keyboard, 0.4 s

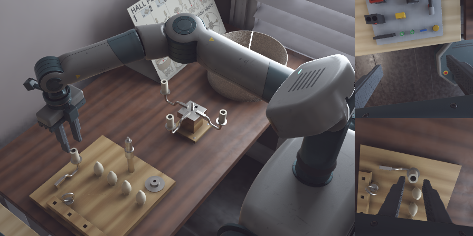R -295 983 865, 2 100 4, 56 -4 83, 35. L -323 769 314, 0 100 0, 61 0 79, 128. Base. Camera 1127, 0 71 70, 100 0 0

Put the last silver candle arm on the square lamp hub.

R> f19 w1 q1
